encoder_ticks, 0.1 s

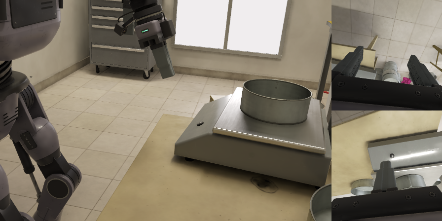R joints 100 21 -101 92 -104 78 -102, 534 -92 186, 39 -5 -92, 10 100 -1, 0. L joints 100 37 -85 113 -78 97 -103, 378 141 242, 0 0 -100, 0 100 0, 94. Torso joints 367. Camera 703 -915 424, -18 91 -37, 97 22 6
3181,2292,904,3089,863,2934,888,0,3183,2470,1084,3335,1156,3153,878,94,367

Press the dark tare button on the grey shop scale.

3142,2248,874,3036,775,2878,928,0,3183,2470,1084,3335,1156,3153,878,94,367
